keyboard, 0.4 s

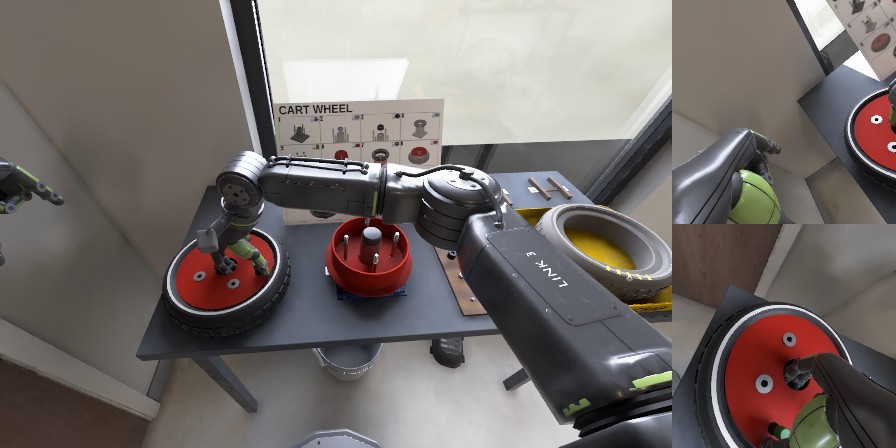R -175 456 322, 30 95 -9, -92 31 23, 60, tips 15 10 124, 24 87 125, 7 82 125, -10 43 56, -22 41 51. L -430 272 268, 0 100 0, 6 0 -100, 71, tips 15 12 123, 16 -105 124, 6 -44 74, -10 -40 66, -21 -39 60. Base. Head -4 45. Camera 523, 0 71 71, 100 0 0

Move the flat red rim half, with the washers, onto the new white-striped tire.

R> z13 thumb 0 -1 0 index 0 -3 0 ring 0 -1 6 little -1 -2 4
